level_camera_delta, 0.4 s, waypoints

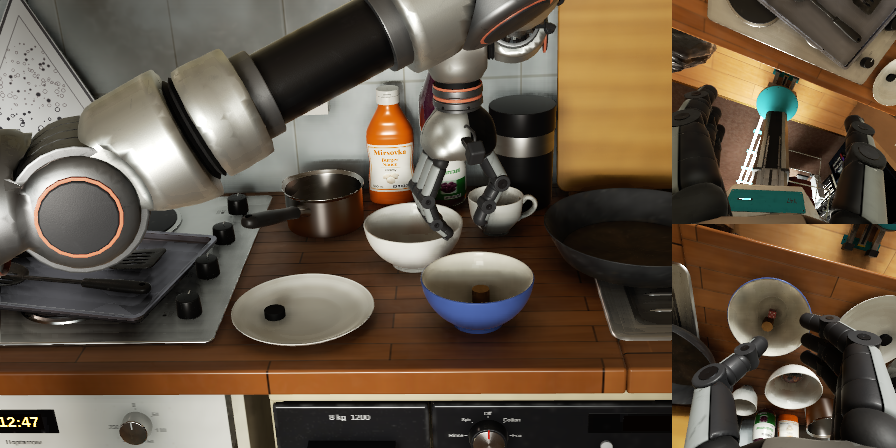R 121 501 1114, 0 100 0, -98 0 -19, 34, tips 0 -27 145, 23 25 146, 0 26 147, -23 25 146. L -538 289 1119, 0 100 0, 98 0 19, 126, tips 0 76 145, 23 -74 147, 0 -74 147, -23 -74 147. Base. Camera 668, -3 41 91, 100 7 0

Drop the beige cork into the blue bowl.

done
